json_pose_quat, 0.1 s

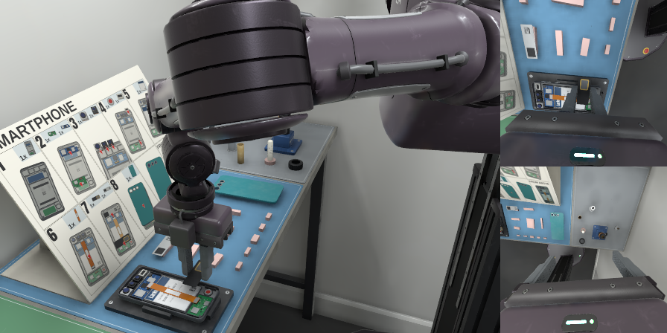R 364 -276 379, 0 0 -100, 0 -100 0, 110. L 414 196 52, 0 -1 -100, -98 19 -1, 23. Base. Camera 234 730 548, 15 -86 -48, -99 -17 -1
{"right": {"position": [0.364, -0.276, 0.379], "rotation": [0.001, -1.000, 0.000, 0.001], "gripper": 0.110}, "left": {"position": [0.414, 0.196, 0.052], "rotation": [0.000, 0.636, -0.772, 0.003], "gripper": 0.023}, "base": [0.000, 0.000, 0.000]}

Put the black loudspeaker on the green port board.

{"right": {"rotation": [0.001, -1.000, 0.000, 0.002]}, "left": {"position": [0.402, 0.224, 0.047], "rotation": [0.003, 0.633, -0.774, 0.001], "gripper": 0.020}}
